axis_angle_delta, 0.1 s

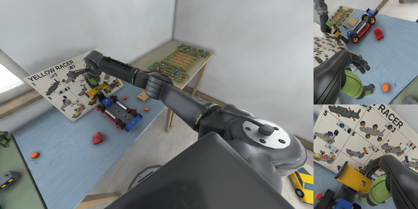R 674 23 151, -3 5 -100, 93 37 -1, 38, tips 13 17 124, 24 70 125, 6 70 125, -10 43 57, -22 41 51. L 502 406 179, 0 1 -100, -10 99 1, 34, tips 16 -22 125, 24 -72 126, 6 -72 125, -10 -40 66, -22 -39 60. Base. Camera 88 -37 583, 53 -33 -78, -53 -85 0

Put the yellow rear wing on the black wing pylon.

right position: -0.1 0.0 -0.1; rotation: -0.31 -0.92 -0.25 0.4; gripper: 2.3; thumb: 0.1 1.0 -0.1; index: 0.0 -0.4 -0.1; middle: 0.0 -0.4 -0.1; ring: 0.0 0.0 0.0; little: 0.1 0.0 0.1
left position: 0.0 0.0 0.0; gripper: 3.4; thumb: 0.0 0.0 0.0; index: 0.0 0.0 0.0; middle: 0.0 0.0 0.0; ring: 0.0 0.0 -0.1; little: 0.0 0.0 0.0
base: 0.0 0.0 0.0
